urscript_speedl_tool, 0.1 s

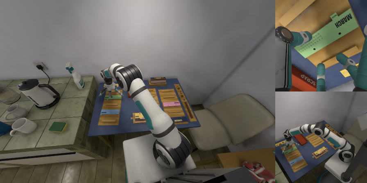R -249 764 605, 0 100 -1, -1 1 100, 65, tips 0 -40 146, 113 -36 130, 24 33 147, -24 33 147, -109 -35 133. Base. Camera 844, 0 77 64, 100 0 0

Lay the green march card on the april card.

speedl(in_tool([0.007, 0.001, 0.058, 0.00, 0.00, 0.00]), a=5)
rq_move(151)
set_thumb([0.000, 0.000, 0.000])
set_index([0.000, 0.000, 0.000])
set_middle([0.000, 0.000, 0.000])
set_ring([0.000, 0.000, 0.000])
set_little([0.000, 0.000, 0.000])
set_base([0.000, 0.000, 0.00])
